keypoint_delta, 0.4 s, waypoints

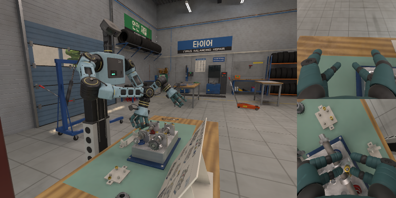R -70 316 815, -27 94 -20, -61 0 79, 14, tips 19 -15 109, 19 15 109, -19 15 109, -19 -15 109. L 237 218 1058, 66 71 -26, -38 2 -92, 112, tips 19 66 131, 19 -66 131, -19 -22 132, -19 23 131. Base. Camera 463, 0 17 99, 100 1 0

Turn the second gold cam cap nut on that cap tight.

R492501506543499489529499455t500501500i500499500m500500500r500500500 L500500500500500500500500500t500500499i500500500m500500500r500500500 B500500500
